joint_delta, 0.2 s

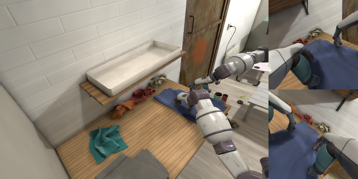R joints 35 75 -14 130 38 -74 75, 604 -423 52, 6 7 -100, 89 -46 2, 72, tips 21 12 153, 30 104 155, 6 105 154. L joints 84 6 -60 92 41 -71 30, 713 -279 51, -8 -18 -98, -75 66 -6, 69, tips 21 -13 153, 30 -103 155, 6 -103 154. Torso joints 373. Base. Camera 825 540 844, 23 -76 -61, -97 -20 -11

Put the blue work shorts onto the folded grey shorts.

R497486491496478504501499t500500500i500500500m500500500 L506497474502475488497503t500501500i500499500m500499500 B500500500
